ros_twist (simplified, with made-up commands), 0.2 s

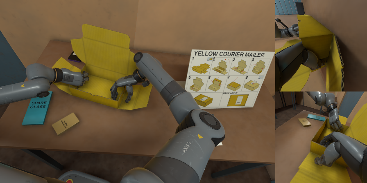R 522 -91 35, -37 0 -93, -2 100 1, 44, tips 17 16 123, 26 76 124, 6 76 124, -15 77 121. L 584 145 27, 80 7 -60, -2 100 8, 0, tips 17 -39 123, 24 -52 125, 6 -52 123, -13 -50 120. Base. Camera 128 -215 654, 60 8 -80, 27 -96 11

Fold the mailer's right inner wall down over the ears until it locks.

right_twist: {linear: {x: 0.008, y: -0.008, z: 0.150}, angular: {x: 0.02, y: -0.06, z: -0.02}}
right_gripper: {position: 0.044}
right_thumb: {thumb_x: -0.006, thumb_y: 0.004, thumb_z: 0.000}
right_index: {index_x: 0.000, index_y: 0.000, index_z: 0.000}
right_middle: {middle_x: 0.000, middle_y: 0.000, middle_z: 0.000}
right_ring: {ring_x: 0.000, ring_y: 0.000, ring_z: 0.000}
left_twist: {linear: {x: 0.000, y: 0.000, z: 0.000}, angular: {x: 0.00, y: 0.00, z: 0.00}}
left_gripper: {position: 0.000}
left_thumb: {thumb_x: 0.000, thumb_y: 0.000, thumb_z: 0.000}
left_index: {index_x: 0.000, index_y: 0.000, index_z: 0.000}
left_middle: {middle_x: 0.000, middle_y: 0.000, middle_z: 0.000}
left_ring: {ring_x: 0.000, ring_y: 0.007, ring_z: -0.002}
cmd_vel: {linear: {x: 0.000, y: 0.000}, angular: {z: 0.00}}
